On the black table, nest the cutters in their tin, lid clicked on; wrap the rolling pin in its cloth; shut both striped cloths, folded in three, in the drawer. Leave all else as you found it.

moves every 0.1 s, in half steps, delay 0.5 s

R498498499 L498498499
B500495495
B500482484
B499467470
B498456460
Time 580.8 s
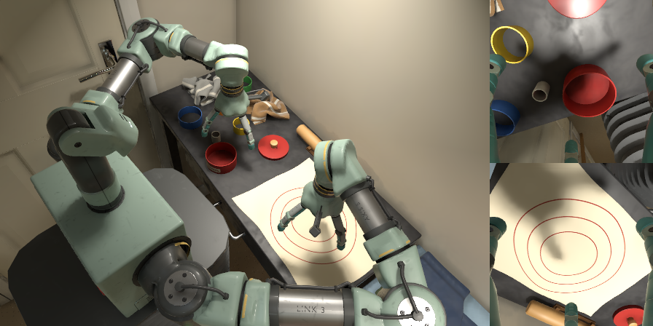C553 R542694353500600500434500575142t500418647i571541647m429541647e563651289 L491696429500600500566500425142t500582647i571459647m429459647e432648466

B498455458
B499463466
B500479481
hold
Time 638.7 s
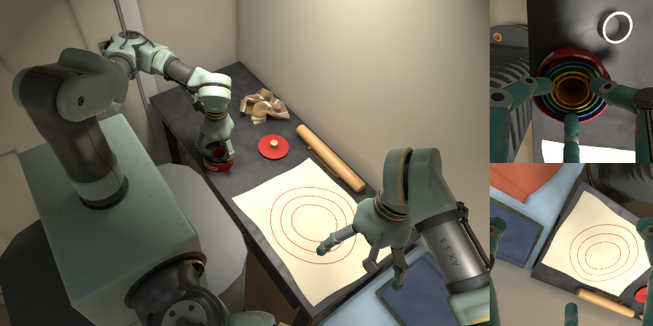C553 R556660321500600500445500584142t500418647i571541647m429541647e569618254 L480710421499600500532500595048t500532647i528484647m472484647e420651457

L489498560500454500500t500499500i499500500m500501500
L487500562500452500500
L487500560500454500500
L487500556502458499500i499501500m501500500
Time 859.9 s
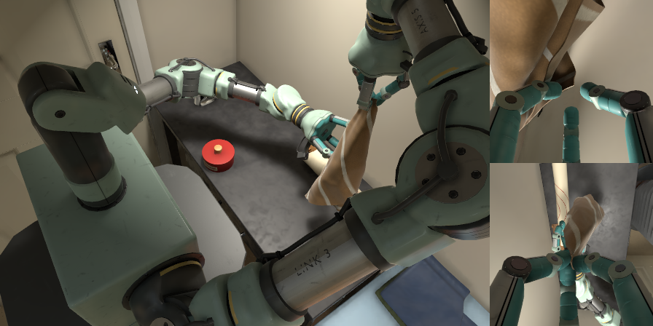C553 R554609368516599507401516503000t500491644i503507643m494499641e546569295 L563663381563491423544586526025t500520647i518490647m482490646e458663444

hold
hold
hold
hold
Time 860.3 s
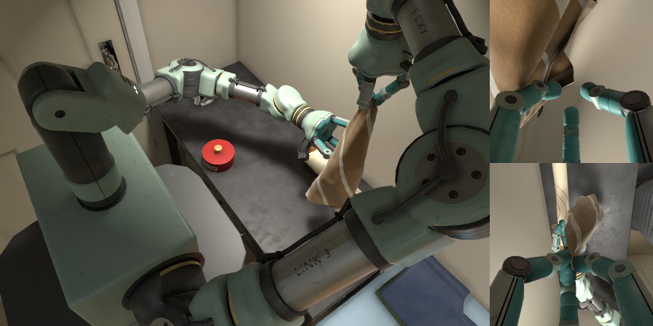C553 R554609368516599507401516503000t500491644i503507643m494499641e546569295 L563663381563491423544586526025t500520647i518490647m482490646e458663444

hold
hold
hold
hold
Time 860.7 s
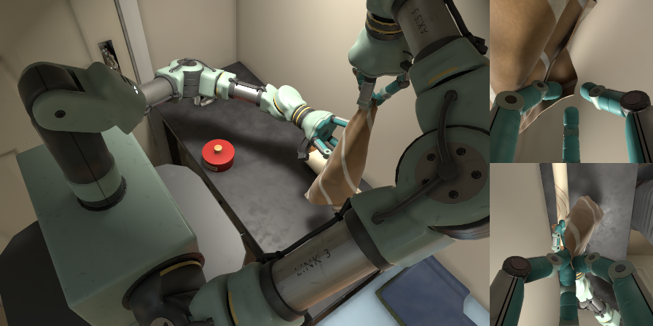C553 R554609368516599507401516503000t500491644i503507643m494499641e546569295 L563663381563491423544586526025t500520647i518490647m482490646e458663444

hold
hold
hold
hold
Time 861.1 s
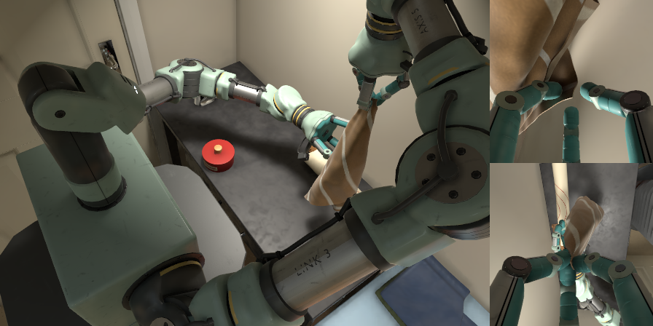C553 R554609368516599507401516503000t500491644i503507643m494499641e546569295 L563663381563491423544586526025t500520647i518490647m482490646e458663444

hold
hold
hold
hold
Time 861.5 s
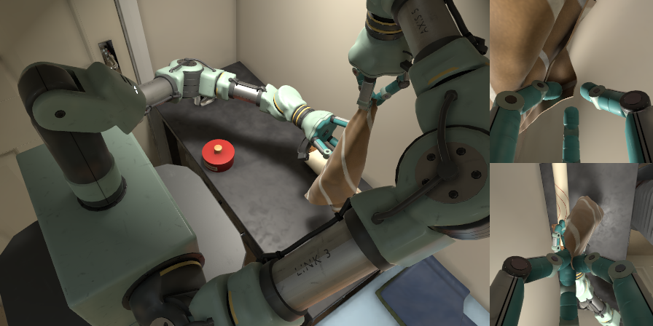C553 R554609368516599507401516503000t500491644i503507643m494499641e546569295 L563663381563491423544586526025t500520647i518490647m482490646e458663444

hold
hold
hold
hold
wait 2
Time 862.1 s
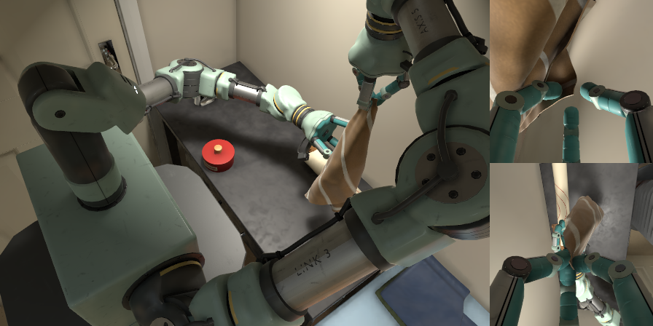C553 R554609368516599507401516503000t500491644i503507643m494499641e546569295 L563663381563491423544586526025t500520647i518490647m482490646e458663444

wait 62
L499496494t500499500i499501500m501501500
L500496493t500498500i498501500m502501500
L501496491t500495498i495503498m504503498
L504498491t500498500i497501500m502501500
L504498491t500496498i495503498m504502498
L504498491t500500501i499500501m501500501
L502498489t500497499i497502499m503502499
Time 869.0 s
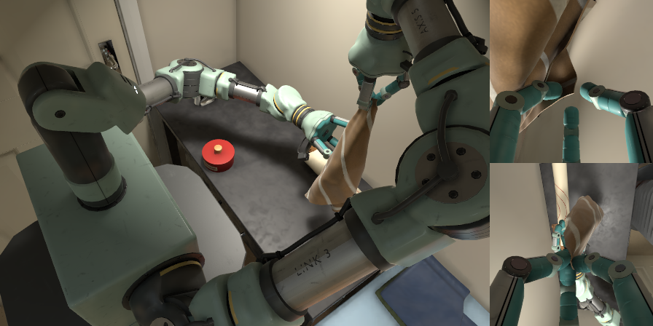C553 R554609368516599507401516503000t500491644i503507643m494499641e546569295 L563663381563491423544586526024t500519647i518490647m483490647e458663444

L502496489t500493497i491505495m509505496
L502496489t500486493i483510490m517510490
L502496489
Lt500494497i490506494m508504495
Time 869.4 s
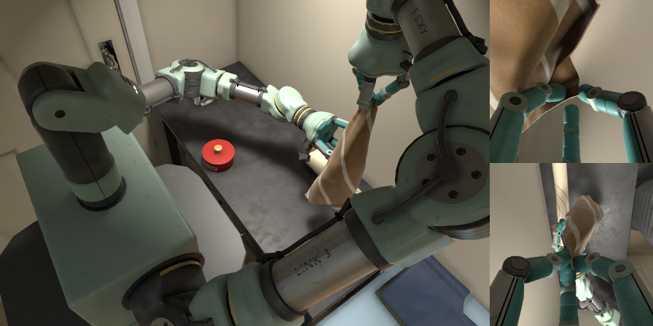C553 R554609368516599507401516503000t500491644i503507643m494499641e546569295 L564663380563491423544586526015t500515646i513492646m486492645e459663444

Lt500496499i493504497m505500499
Lt500498500i496503498m502498500
Lt500499500i497502499m501498501
Lt500500501i498502499m500497501
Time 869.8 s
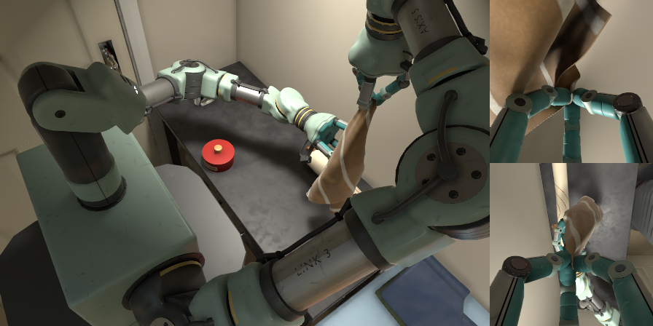C553 R554609368516599507401516503000t500491644i503507643m494499641e546569295 L564663379563491423544586526002t500509643i508495643m492497643e459663443

Lt500499500i497502499m501498500
Lt500494498i492505496m506502497
Lt500490495i487508492m512505493
Lt500484490i480513485m519510486
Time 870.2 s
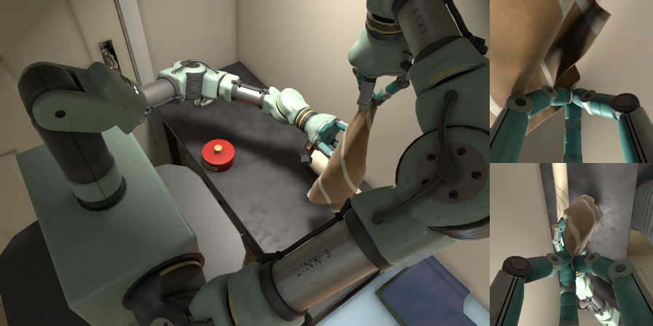C553 R554609368516599507401516503000t500491644i503507643m494499641e546569295 L565663378563491423544586526001t500509644i508495644m493498643e460663443

Lt500484490i479513484m519509486
hold
Lm519509487
hold
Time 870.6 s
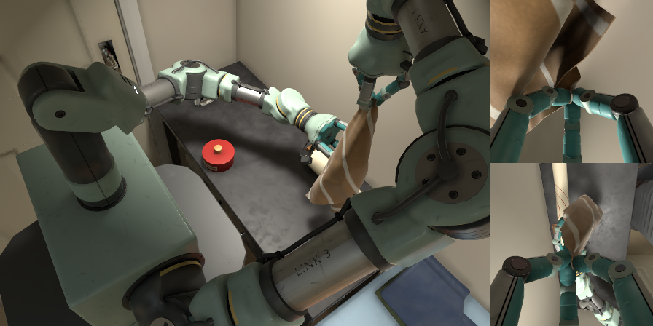C553 R554609368516599507401516503000t500491644i503507643m494499641e546569295 L565663378563491423544586526001t500509645i507495644m492497643e460663443

hold
Lm520509486
Lt500483489i482513485
hold
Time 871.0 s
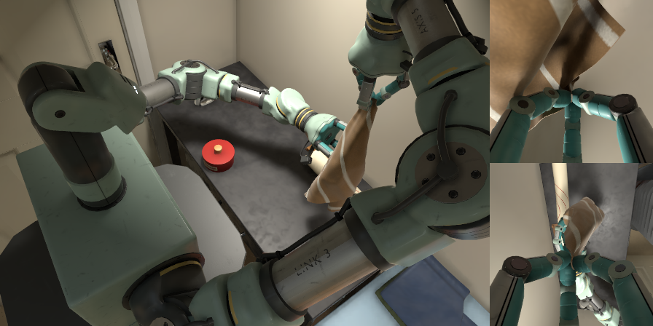C553 R554609368516599507401516503000t500491644i503507643m494499641e546569295 L565663378563491423544586526000t500508645i505495644m494499642e460663443

hold
hold
hold
hold
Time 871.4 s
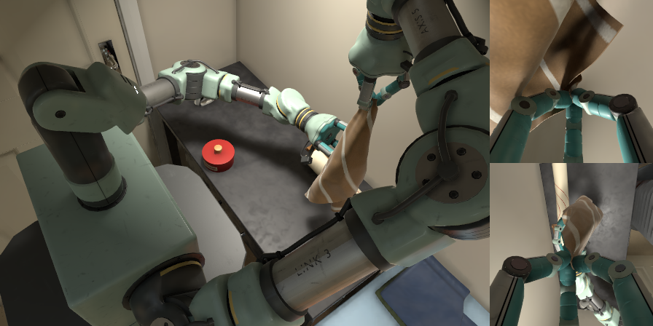C553 R554610368516599507401516503000t500491644i503507643m494499641e546569295 L565663378563491423544586526000t500508645i503496643m493500643e460663443

hold
hold
hold
hold
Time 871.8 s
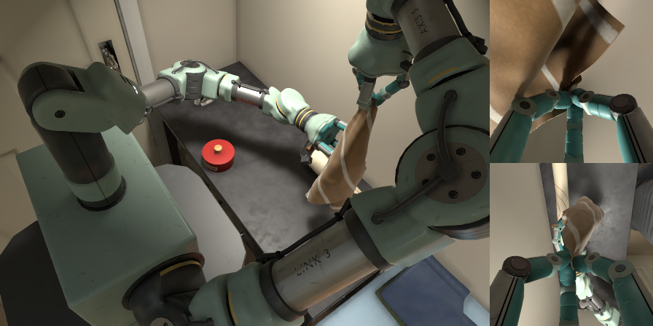C553 R554609368516599507401516503000t500491644i503507643m494499641e546569295 L565663378563491423544586526000t500507644i503495643m492501643e460663443

hold
hold
hold
hold
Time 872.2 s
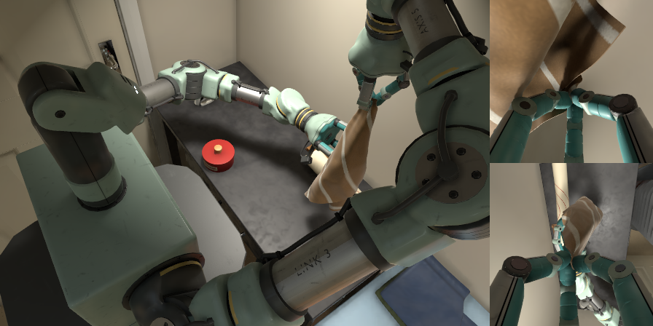C553 R554609368516599507401516503000t500491644i503507643m494499641e546569295 L565663378563491423544586526000t500507644i503495643m492501643e460663443

hold
hold
hold
hold
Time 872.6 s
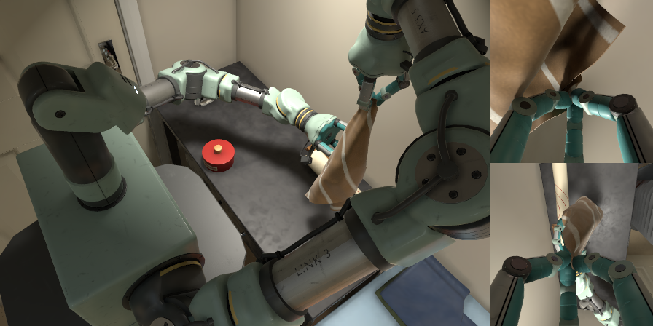C553 R554609368516599507401516503000t500491644i503507643m494499641e546569295 L565663378563491423544586526000t500507644i503495643m492501643e460663443

hold
R498498496501496498500 L496496499502500501500
R499498494499490497500 L492494504503498502500
R500498493499480494500 L486492510507498504500
R498498492498472492500 L480488516511498505500
R498498492498466489500 L475486520514498507500
R498498489499462487500 L472482525517496507500
R498498489500458486500 L470484523519496508500
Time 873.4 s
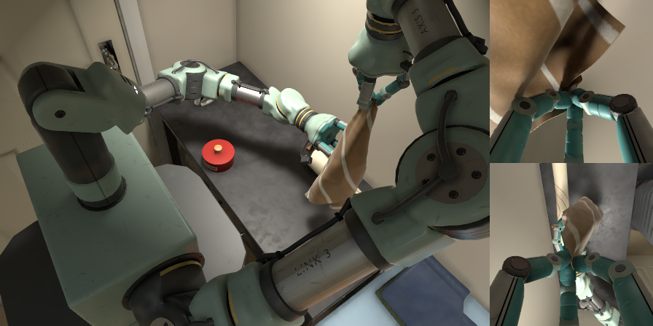C553 R554610368516599507401516502000t500491644i503507643m494499641e546569295 L565663378563491423544586526000t500507644i503495643m492501643e460663443

R499498487500458486500 L471482526521496509500
R499498487498456484500i484486486 L472482525521496509500
R499500487497456486500 L472480525521496509500
R499500490497456486500 L470480523519496508500
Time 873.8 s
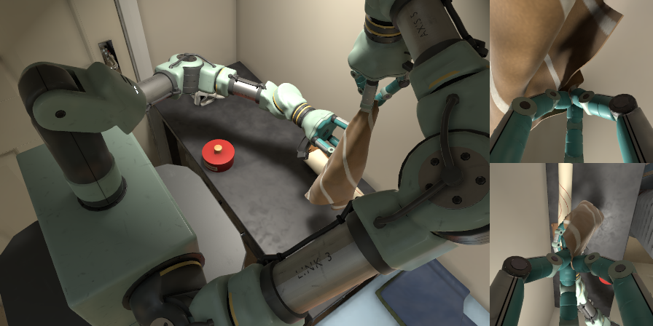C553 R554610367518598508402519490000t500491644i503507643m494499641e546569294 L563662380564496423541586530000t500507644i503495643m492501643e457659446

R499502490497458486500 L470480523519498508500
R499504490497458486500 L470478523518498509500
R499504490498458484500 L470478523518496509500
R499504490500456486500 L471478522521496509500
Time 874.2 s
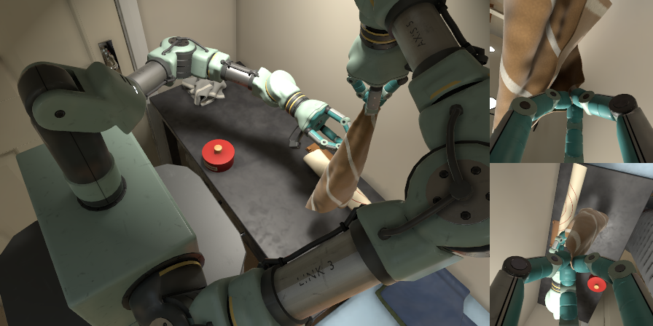C553 R554610366523597512407525472000t500491644i503507643m494499641e547569290 L559660384565505424538584538000t500507644i503495643m492501643e453649451

R499504490500456486500 L471478522521496509500
R499504490499456487500 L472476520521496509500
R498504492497456486500 L472476520519496508500
R498506492497458486500 L472476520519496508500
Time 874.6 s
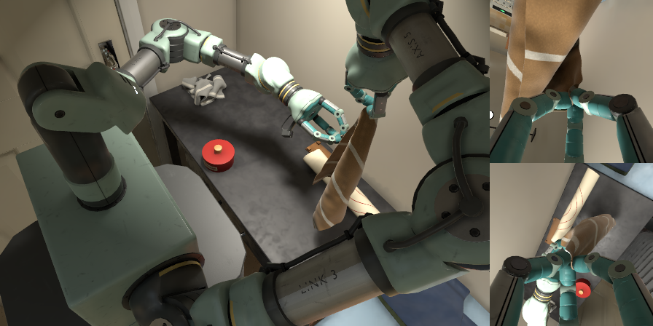C553 R554610365527595516420532449000t500491644i503507643m494499641e548569287 L554657388566517427533581548000t500507644i502495643m492501643e449638454

R500506493498458484500 L471476519519496508500
R499506494498458484500 L471474519521498509500
R500506493497456486500 L472474520519498510500
R500506493497456486500 L473474518519498510500i481513484m521507486
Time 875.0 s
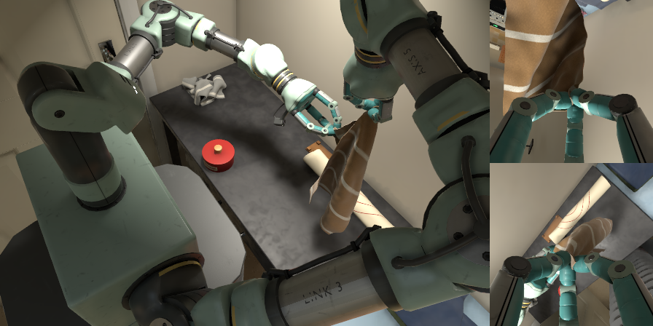C553 R555611364530593522434537435000t500491644i503507643m494499641e549570283 L551655392567526430529578556000t500507644i502495643m492501643e445627455

R497506493497456486500 L473474518518496509500
R499508494500456486500 L472472517519496508500i480514482
R498508496500456486500 L472472517519496508500
R498510496499458487500 L472472517521496509500
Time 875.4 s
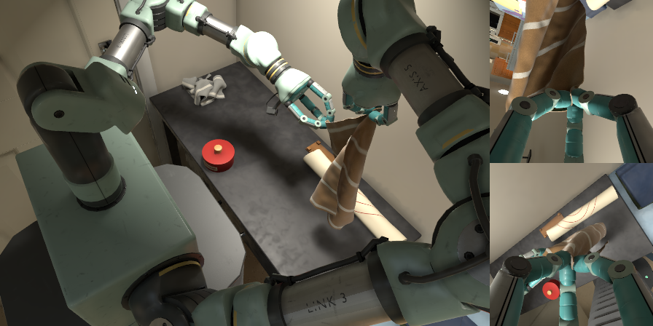C553 R555612363532591528456540420000t500491644i503507643m494499641e551572279 L546652396567536435524572565000t500507644i504495644m492501643e441616455

R499510497497458486500 L473474516521496509500
R499510497497458486500 L474472514521496509500i481514483
R499510497498456484500 L474472514521496509500
R498510496500456486500 L474472514521496509500i482514485
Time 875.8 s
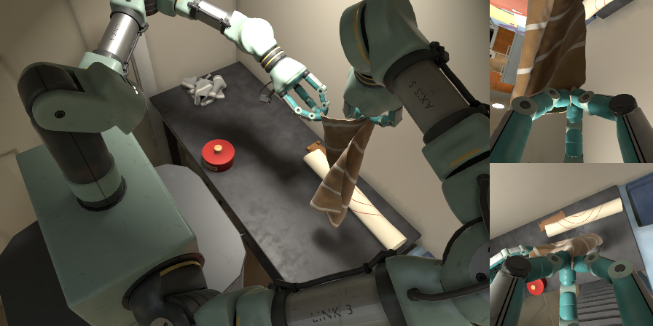C553 R555613363531589534478541412000t500491644i503506643m494498641e553574276 L542648399566545440519567572000t500507644i504495644m493500643e437605454

R499510497500456486500 L475472512519496510500m522507486
R497510498497456486500 L475470512519496508500
R498512499497458486500e510516488 L475468512519496508500i481514484
R496512502497458486500 L473470511519496508500e486454474
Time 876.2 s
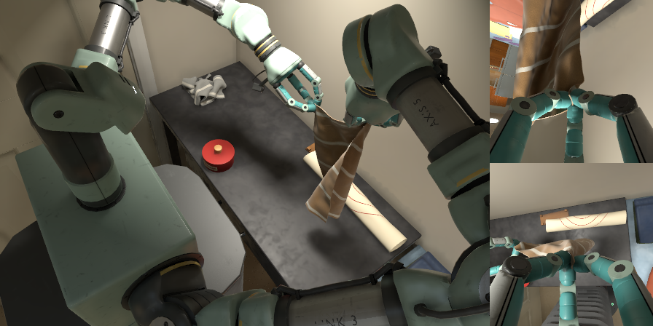C553 R555615363529587539498541409000t500491644i503506643m494498641e555577273 L539645402565553445516561578000t500507644i503495644m492501643e433595451

R496514502497458486500 L473470511521496509500e485458476
R496512502498456484500 L475470512521496509500e487464477
R496512502500456486500 L476468511521496509500e488466478
R496512502500456486500 L476468511518496509500e488468478
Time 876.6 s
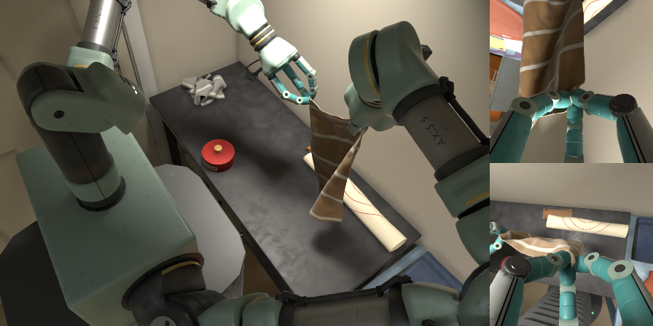C553 R555617363526585545525539412000t500491644i503506643m494498641e557580270 L534641405563562453511552584000t500507644i503495644m492501643e430586447

R497514505499456487500 L477468509518496509500e489468476
R497514505497456486500 L478470507518496509500e491470477
R496514507497456486500 L478468507521496509500e492470476
R496514507497458486500 L478466507521496509500e493472478
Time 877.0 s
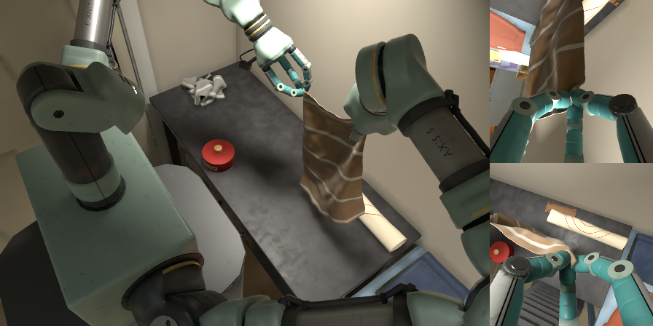C553 R554619364522584549547535419000t500491644i503506643m494498641e558582268 L531637407562569461507544590000t500507644i503495644m492501643e427579443

R496514507500458486500 L478468507521496509500i484514485e493474478
R494514506499460487500 L479468506519496508500e494476479
R494512506499462487500 L481470504517496507500e497480483
R494508506498468489500 L483476503513498506500e498488489
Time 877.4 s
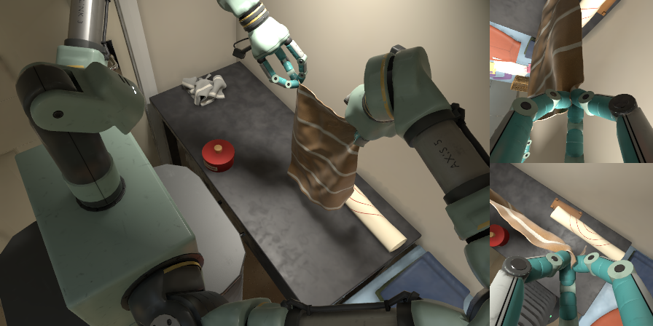C553 R554621365517583553565531430000t500491644i503506643m494498641e560586266 L528634409559574468504537593000t500507644i503495644m492501643e424574439

R497506505498476492500 L486482503511498505500e501494496
hold
hold
hold
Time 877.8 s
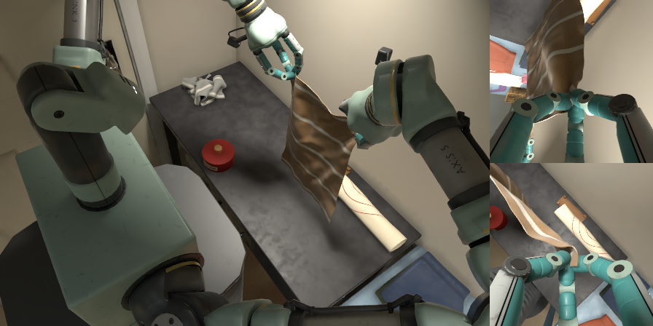C553 R553624366511583555581525446000t500491644i502506642m494498641e561589266 L525629410556579477501527596000t500507644i501494643m491501643e422569436

hold
hold
L499496497
hold
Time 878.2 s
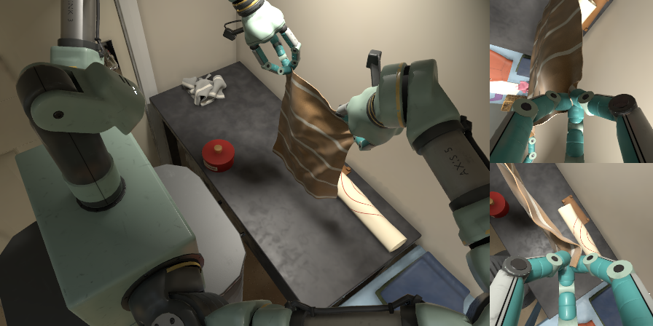C553 R553626367506583555590520460000t500491644i502505642m493497641e562590267 L522626411554583484498520598000t500507644i501494643m491501643e421568434

hold
hold
hold
L497498498
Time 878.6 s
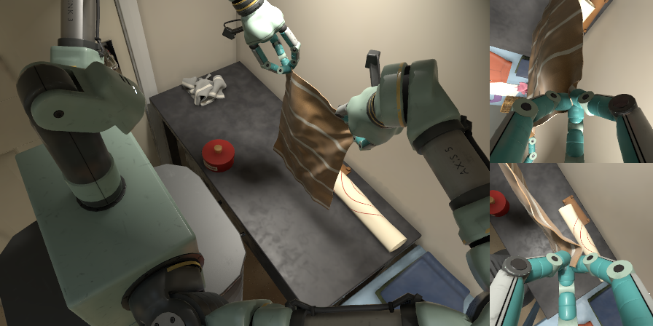C553 R553626367505583555590519462000t500491644i502505642m493497641e562590267 L522626412554583485498519598000t500507644i501494643m491501643e421567434

hold
hold
hold
hold
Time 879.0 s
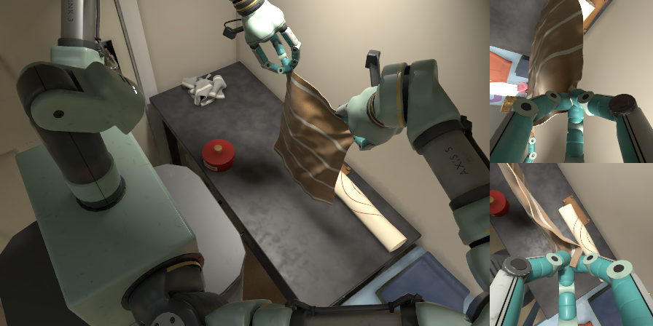C553 R553626367505583555590519462000t500491644i502505642m493497641e562590267 L522626412554583485498519598000t500507644i501494643m491501643e421567434

hold
hold
hold
hold
